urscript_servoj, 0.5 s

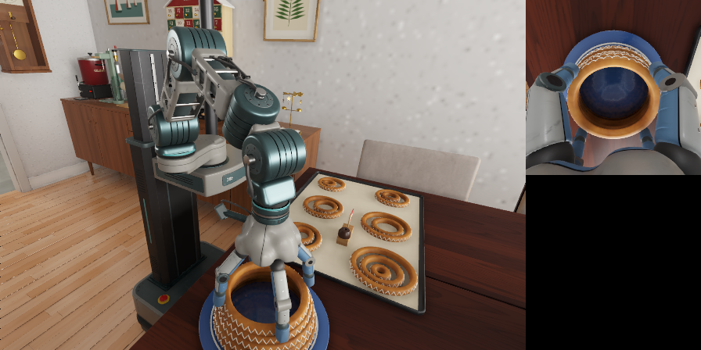R joints 78 -54 40 83 0 58 -71, 513 -343 86, 0 0 -100, 67 74 0, 153, tips 0 -85 158, 88 0 158, 0 86 158, -87 0 158. Torso joints 529. Base. Camera 684 -660 478, -46 78 -41, 85 52 4
servoj([1.3583, -0.9493, 0.6902, 1.4447, -0.0023, 1.0087, -1.2469])
rq_move(12)
set_thumb([0.000, -0.085, 0.158])
set_index([0.088, 0.000, 0.158])
set_middle([0.000, 0.086, 0.158])
set_ring([-0.087, 0.000, 0.158])
set_torso([0.529])
set_base([0.000, 0.000, 0.0000])

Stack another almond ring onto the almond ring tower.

servoj([1.3224, -0.9495, 0.6483, 1.4356, -0.0055, 1.0585, -1.2078])
rq_move(0)
set_thumb([0.000, -0.104, 0.152])
set_index([0.104, 0.000, 0.152])
set_middle([0.000, 0.104, 0.152])
set_ring([-0.103, 0.000, 0.152])
set_base([0.000, 0.000, -0.0004])
